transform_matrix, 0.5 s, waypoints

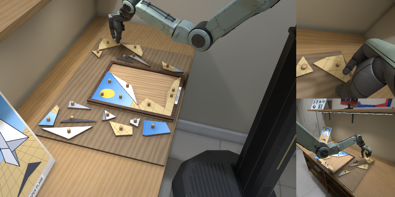R 619 -430 85, 0 1 -100, 40 -92 -1, 15, tips 20 32 149, 20 80 150, 8 52 89, -13 49 80. Base. Camera 624 994 895, -11 -76 -64, -99 7 8
matrix: 0.916 0.402 -0.002 0.619 0.402 -0.916 0.010 -0.430 0.002 -0.010 -1.000 0.085; gripper: 0.015; thumb: 0.020 0.032 0.149; index: 0.020 0.080 0.150; middle: 0.008 0.052 0.089; ring: -0.013 0.049 0.080
base: 0.000 0.000 0.000

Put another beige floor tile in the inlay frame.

matrix: 0.993 0.114 -0.002 0.659 0.114 -0.993 0.001 -0.484 -0.002 -0.001 -1.000 0.080; index: 0.020 0.081 0.150
